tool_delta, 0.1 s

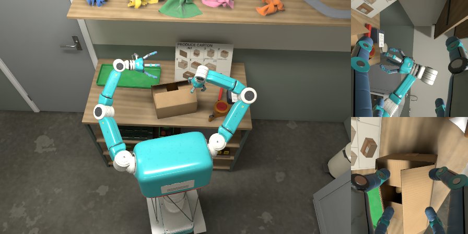R 133 1365 1110, -8 94 34, -55 24 -80, 77, tips 0 -45 123, 45 0 123, 0 45 123, -45 0 123. L -118 1206 1140, 96 20 20, -1 -69 72, 126, tips 0 73 124, 73 0 123, 0 -72 124, -73 0 123. Base. Camera 1642, 0 84 54, 100 0 0

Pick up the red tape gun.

R500500500500500500501t500501500i500500500m500501500r500500501 L514486504t500500500i499500500m500500500r500500500
